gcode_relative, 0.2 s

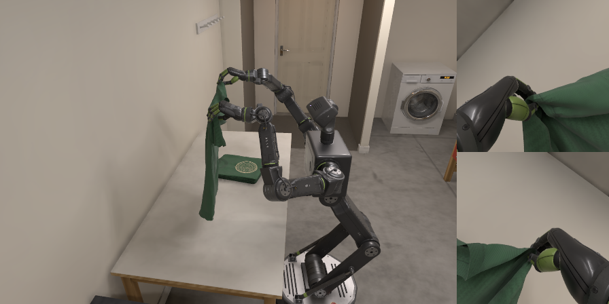R 548 -191 723, 82 7 -57, 57 4 82, 0, tips 18 49 121, 20 60 127, 4 49 123, -13 49 122, -27 51 109. L 552 198 695, 81 -14 -57, -57 10 -82, 0, tips 17 -47 121, 23 -59 127, 5 -55 125, -13 -49 122, -28 -51 109. Base. Camera 375 1388 1201, 9 -87 -49, -100 -7 -6

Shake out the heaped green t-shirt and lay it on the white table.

T1 G91 G1 X0.6 Y-0.1 Z-0.3
T2 G91 G1 X0.6 Y-0.1 Z-0.2
M100 (base) -22.4 -35.5 5.2
